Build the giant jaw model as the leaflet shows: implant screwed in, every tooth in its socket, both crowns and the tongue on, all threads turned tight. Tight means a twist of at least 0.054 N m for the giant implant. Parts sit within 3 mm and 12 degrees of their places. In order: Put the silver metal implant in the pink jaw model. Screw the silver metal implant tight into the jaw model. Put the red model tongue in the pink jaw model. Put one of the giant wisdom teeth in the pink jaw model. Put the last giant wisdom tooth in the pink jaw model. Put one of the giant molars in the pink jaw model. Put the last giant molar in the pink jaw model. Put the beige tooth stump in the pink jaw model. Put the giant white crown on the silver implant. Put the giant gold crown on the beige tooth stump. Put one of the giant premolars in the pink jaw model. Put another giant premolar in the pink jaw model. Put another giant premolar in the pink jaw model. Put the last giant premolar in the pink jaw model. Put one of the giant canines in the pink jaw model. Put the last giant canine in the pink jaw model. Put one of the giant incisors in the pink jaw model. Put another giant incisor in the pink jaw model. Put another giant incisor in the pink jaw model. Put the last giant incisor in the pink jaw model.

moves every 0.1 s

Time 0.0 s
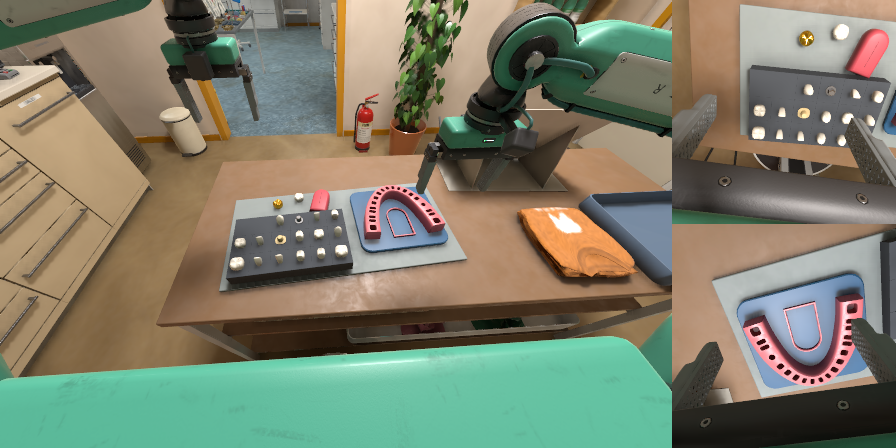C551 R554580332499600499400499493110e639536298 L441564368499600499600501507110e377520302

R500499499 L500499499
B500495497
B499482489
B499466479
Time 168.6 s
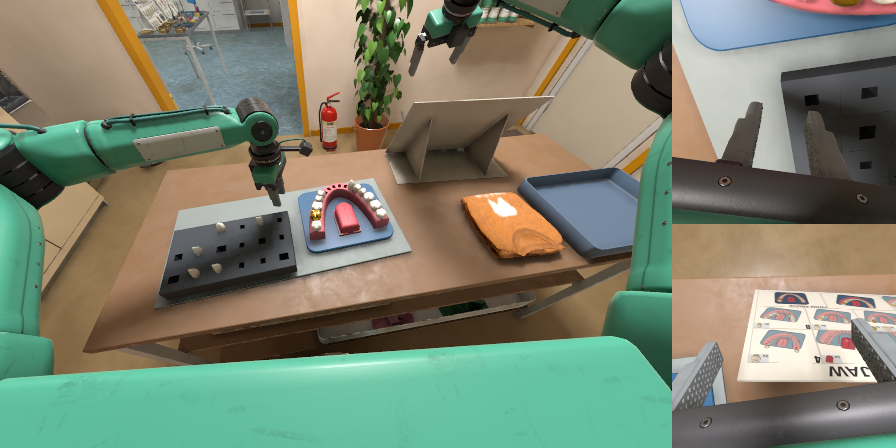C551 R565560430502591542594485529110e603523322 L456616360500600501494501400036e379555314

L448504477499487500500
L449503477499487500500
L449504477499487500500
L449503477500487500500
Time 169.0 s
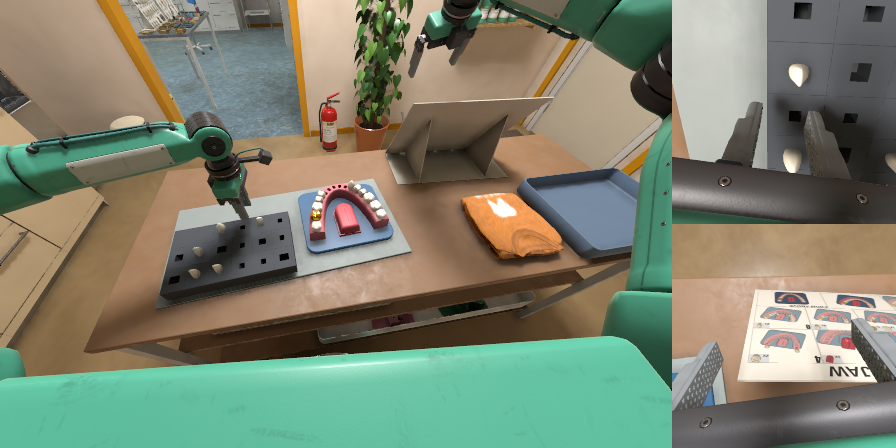C551 R565560430502591542594485529110e603523323 L435619350500600501513501401036e361556298

L452503478500488501500e469502461
L460502481500491501500e478500468
L472501487499494500500e485500477
L487501494
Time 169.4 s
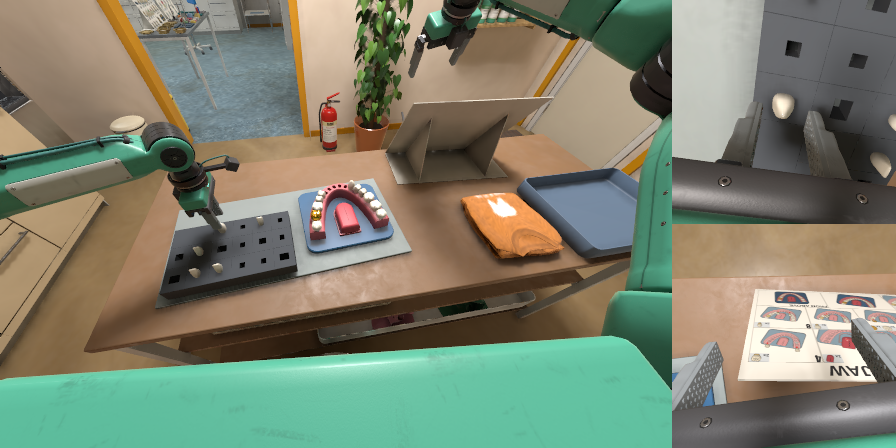C551 R565560430502591542594485529110e603523323 L420620344500600501525500403036e351557283

L496499498
hold
hold
hold
L501511499
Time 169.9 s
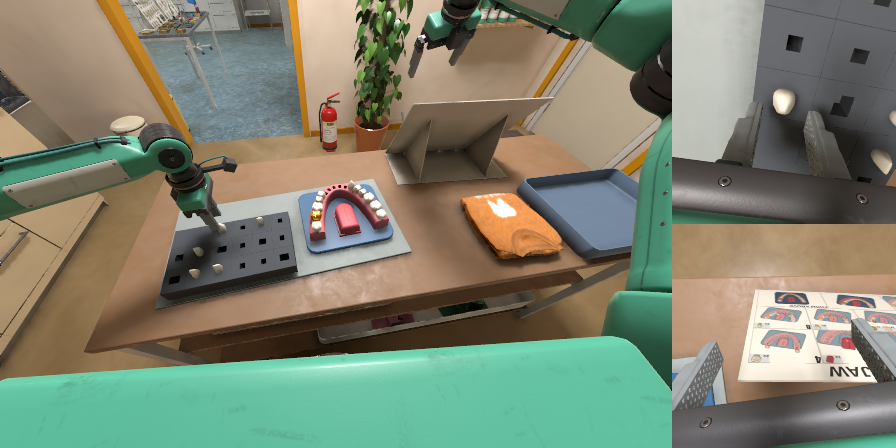C551 R565560430502591542594485529110e603523323 L420620344500600500525500403036e350557282

L501522500
L501524500
L500518499
L500509499
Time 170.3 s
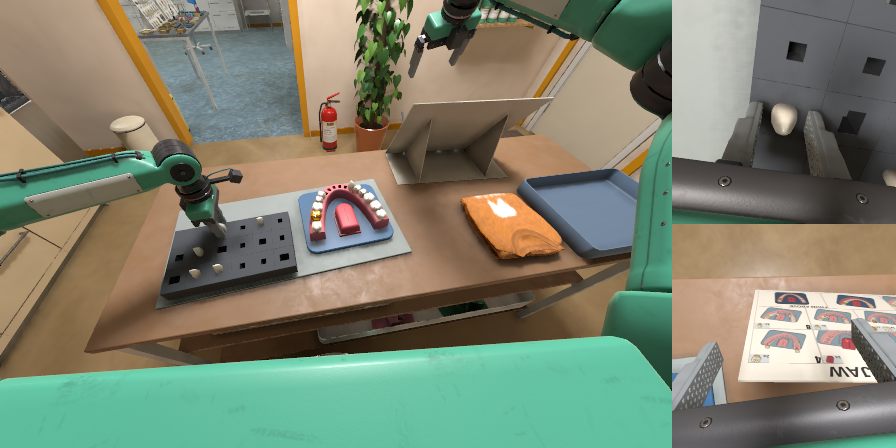C551 R565560430502591542594485529110e603523323 L420629344500600500525500403036e350561283

hold
hold
hold
hold
L501499499501500500464
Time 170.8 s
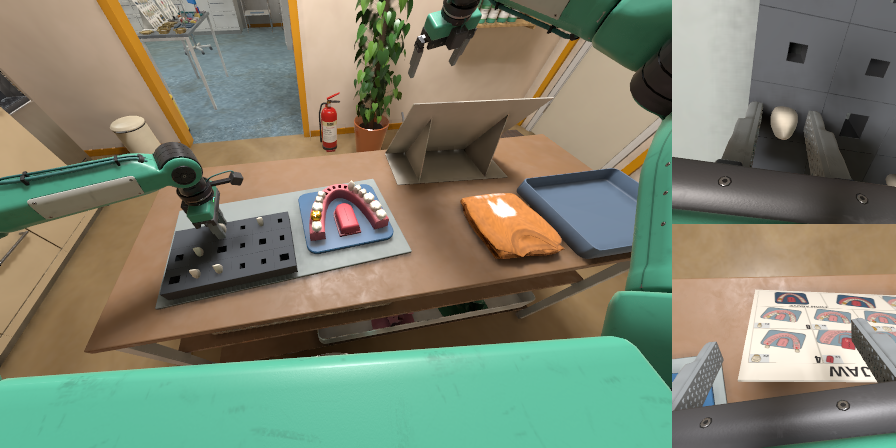C551 R565560430502591542594485529110e603523323 L420630344500600500525500403033e350561283

hold
hold
hold
L500497500
L500484499
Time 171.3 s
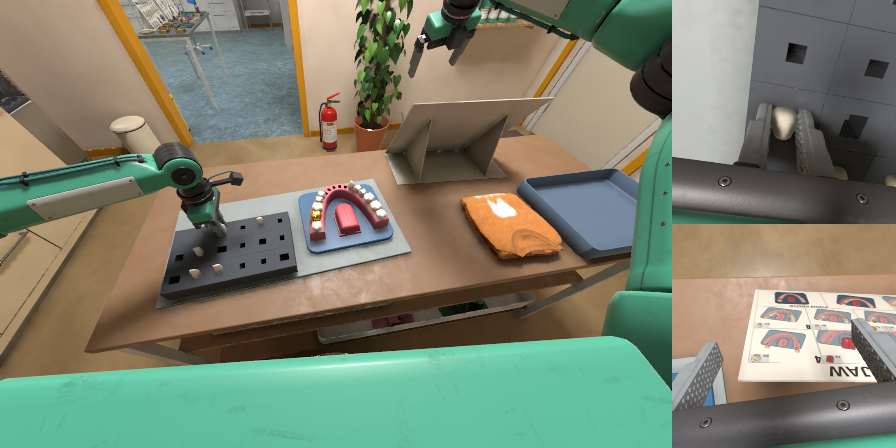C551 R565560430502591542594485529110e603523323 L420630344500600501525501403020e350561283

L501469499500499500500
L506458501500496500500e505482506
L514456505499492500500
L529469513499488500500
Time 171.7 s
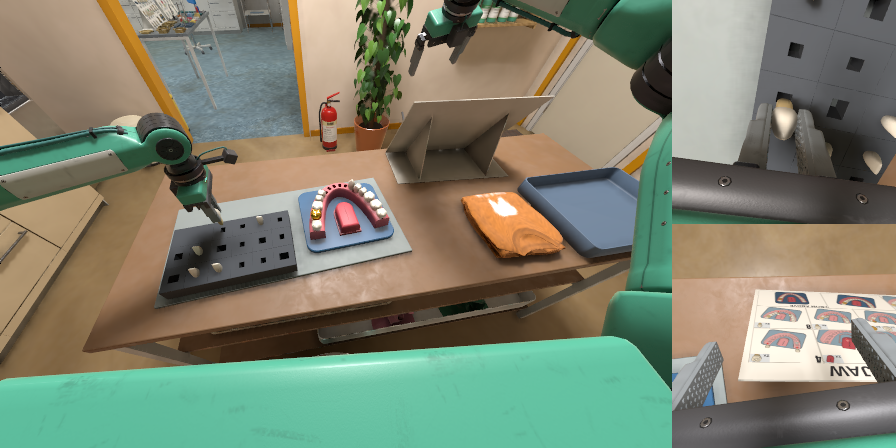C551 R565559430502591542594485529110e603522323 L423613345500600501531501405020e352553285

L542485520500485500500
L548496522500485500500
L549498522500485500500
L548498522500485500500
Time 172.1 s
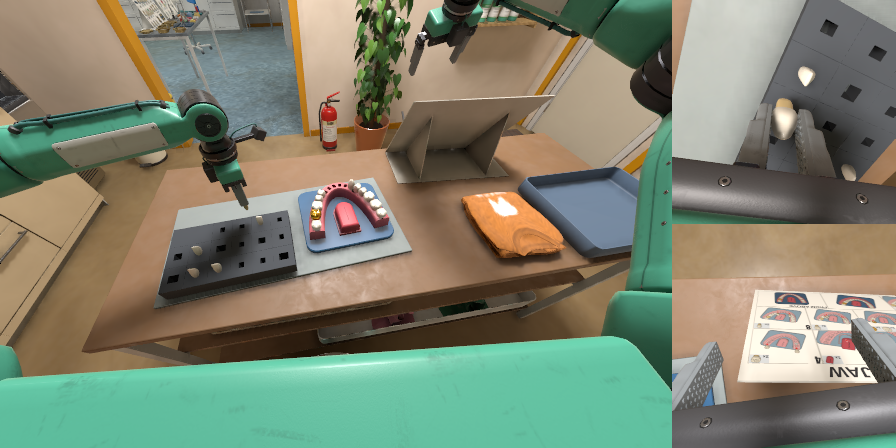C551 R565559430502591542594485529110e603522322 L441609354500600500551500414020e364551301

L548498522501485500500e541496537
L548498522501485499500e542497534
L548498523501485499500e545497532
L547499523501485499500
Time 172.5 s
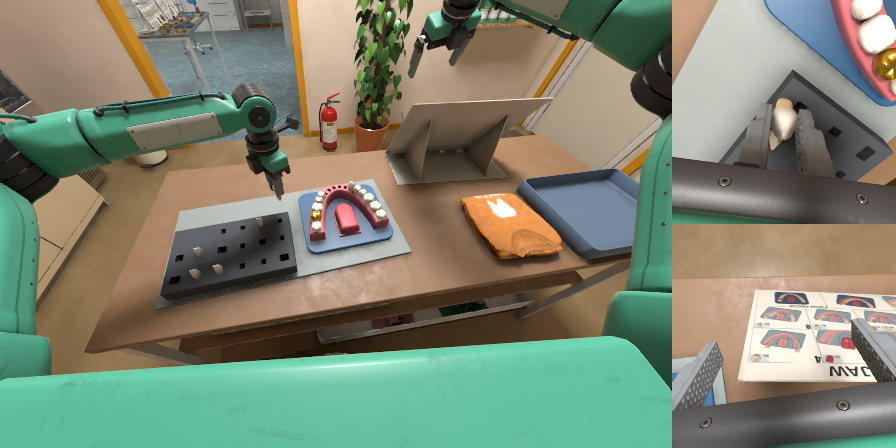C551 R565561430502591542594485529110e603523323 L461611364500600500568500427020e382551315

L547498523501485500500
L548497522500485500500
L547498521500485500500e550501521
L540501518501488499500e543501516
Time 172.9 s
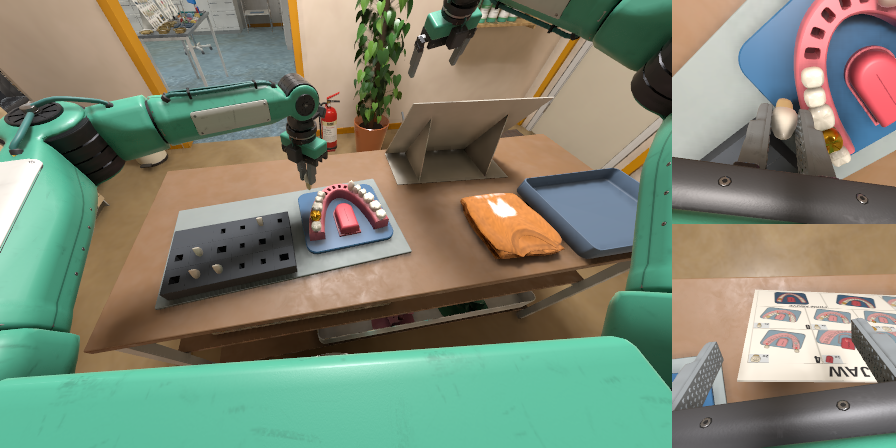C551 R565560430502591542594485529110e603523322 L481610374499600500583500444020e402551325

L529502514501492499500e533503511
L515501507501496499500e519502506
L504500502
hold
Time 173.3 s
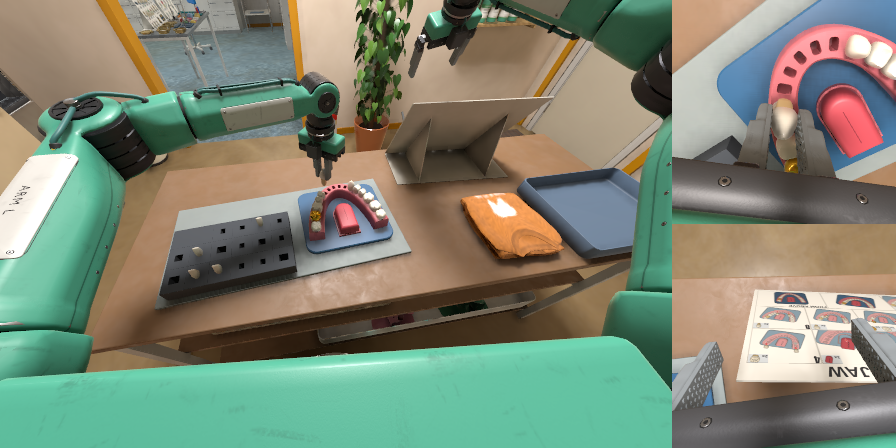C551 R565560430502591542594485529110e603523322 L489611378500600501587500450020e410551328

L499499499500500500500
hold
L500501499
L499510499
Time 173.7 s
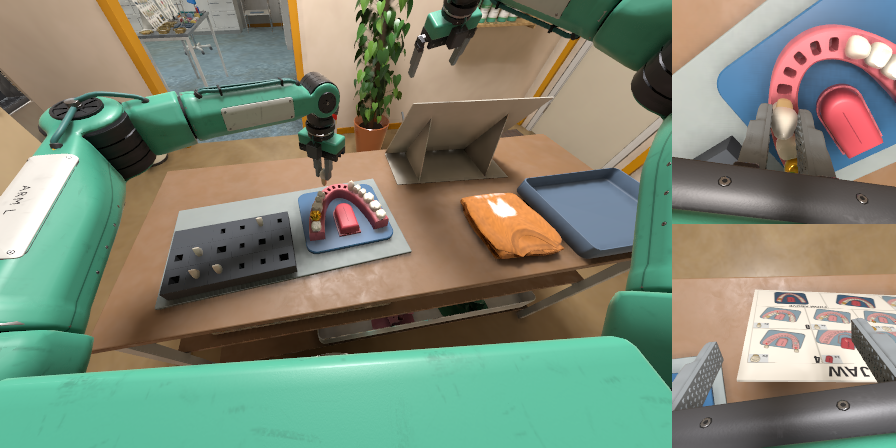C551 R565560430502591542594485529110e603523322 L489611378500600501587500450020e410551328

L500520499
L500520499
L499515500
L499515499
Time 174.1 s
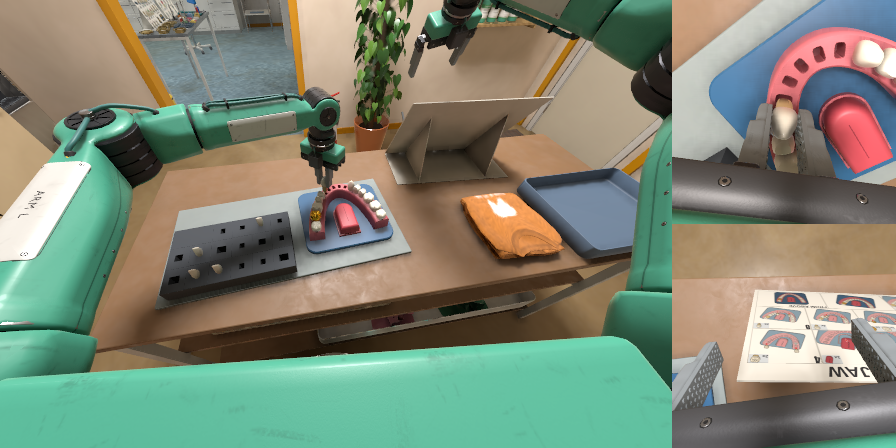C551 R565560430502591542594485529110e603523322 L489619378500600500587500450020e411555328

L499519499
L499518499
L499513499
L499505499
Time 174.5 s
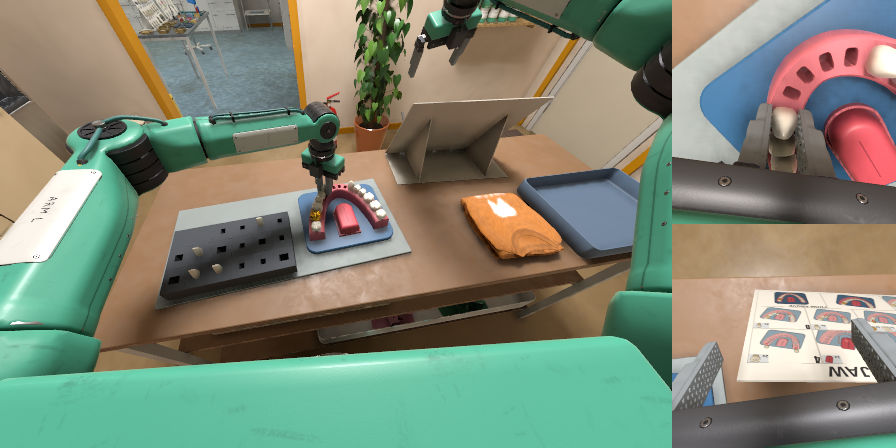C551 R565560430502591542594485529110e603523322 L489626378500600500587500450020e411560329

hold
L499500500
hold
L499500499500500500513
hold
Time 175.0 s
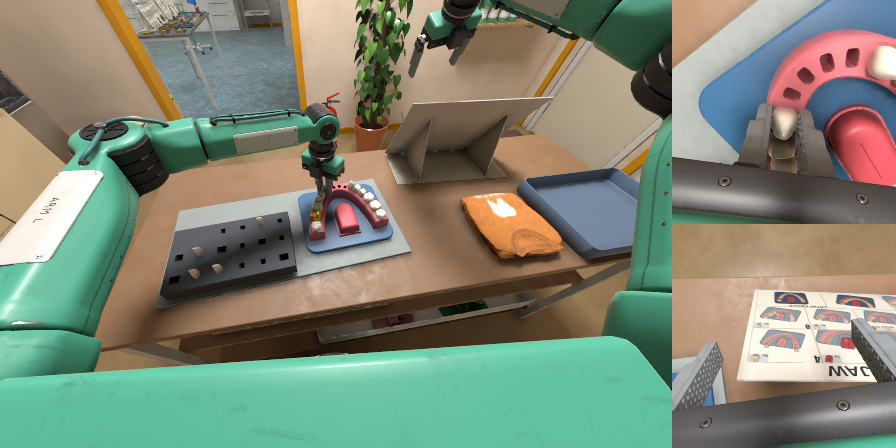C551 R565560430502591542594485529110e603523322 L489626378500600500587500450028e411560329

hold
L500499499
L500496499
L499482499e501490500
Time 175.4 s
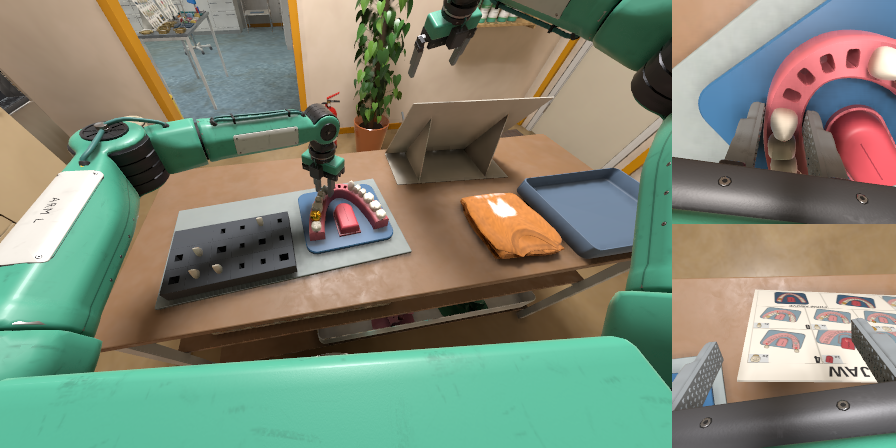C551 R565560430502591542594485529110e603523322 L489626378500600500587500450033e411560329

L496469497500502500500e498482499
L486468490500509500500
L475479483500516500500
L465491478500520500500
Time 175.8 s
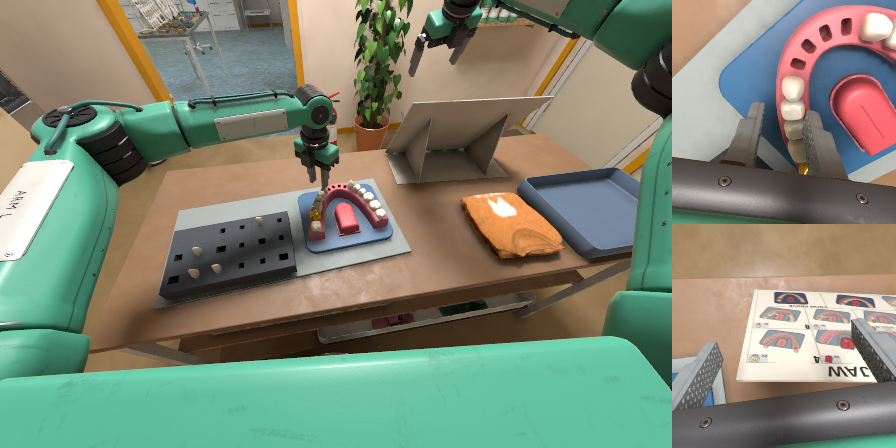C551 R565560430502591542595485529110e603523322 L484615375500600501580501440033e404553326

L462501476500520500500
L461506475500520500500e461504483
L461507475500520500500e462502481
L461507475500520501500
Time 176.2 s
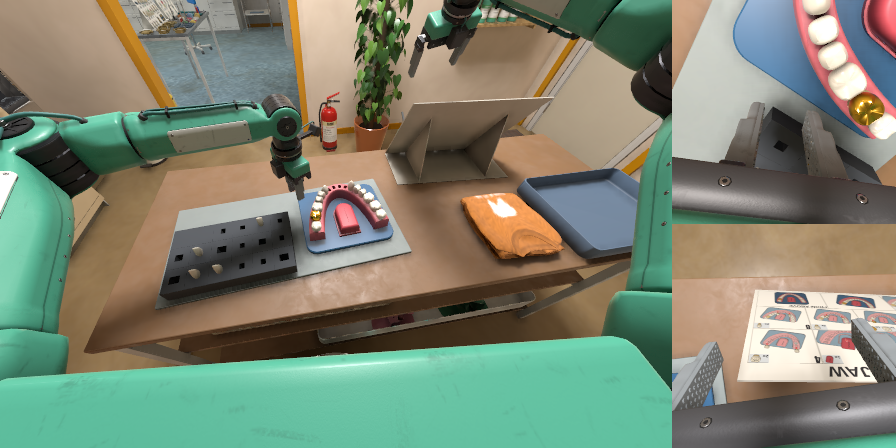C551 R565560430502591542594485529110e603523322 L468617365500600501559501419033e387554319

L461507475500520501500
L461507475499520500500
L462507475499519500500
L467506478500515501500
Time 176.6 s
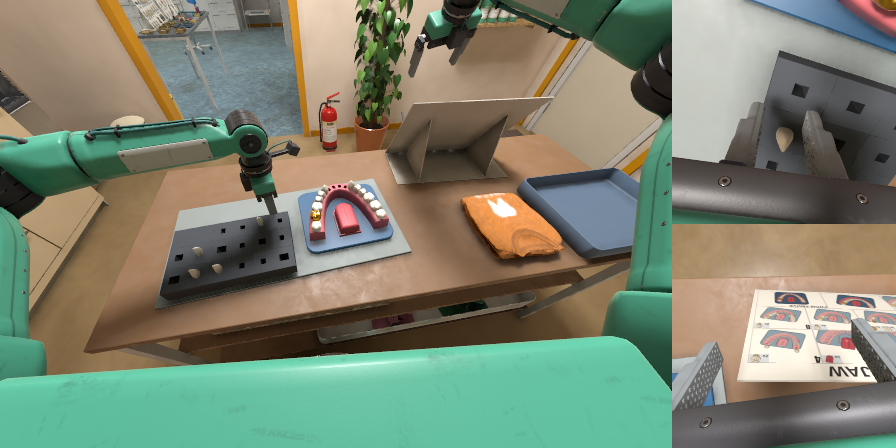C551 R565560430502591542594485529110e603523322 L452620355500600501534500406033e372556308

L474504483500510501500e479499481
L485501490e488500489
L495499496e498500498
hold
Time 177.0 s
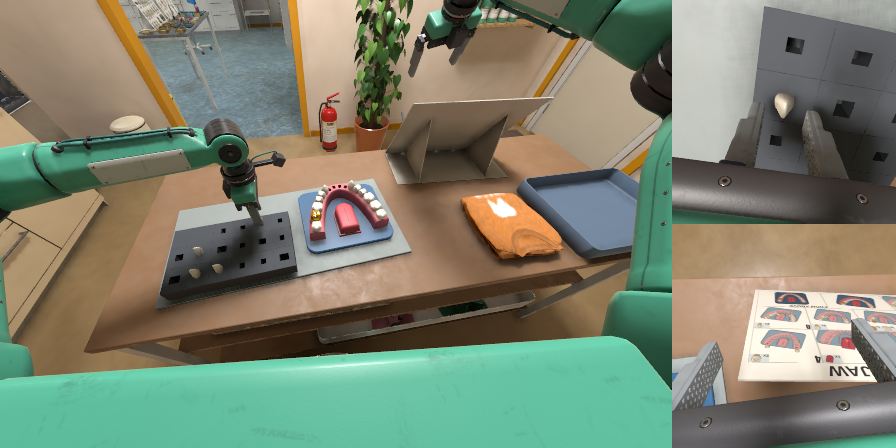C551 R565560430502591542594485529110e603523323 L445621350500600501525501403033e366556303

L500500499500500500500
hold
L500501499
L500509499
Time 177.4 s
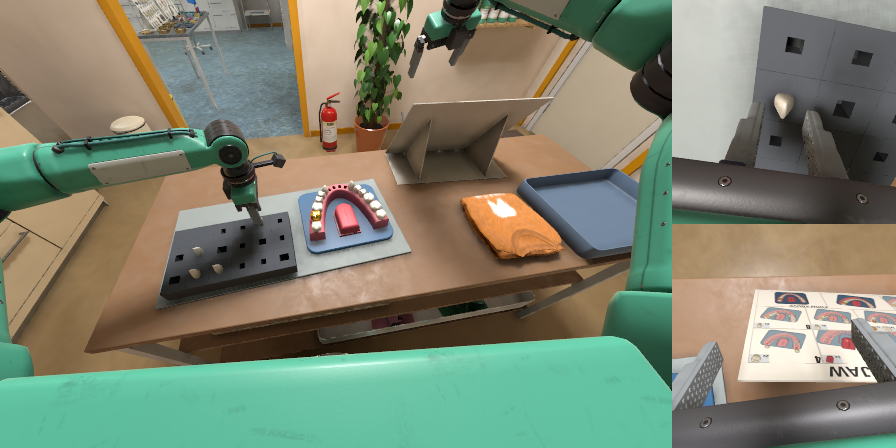C551 R565560430502591542594485529110e603523323 L445622350500600501525501403033e366557303

L500518500
L500519500
L500516499
L500508499
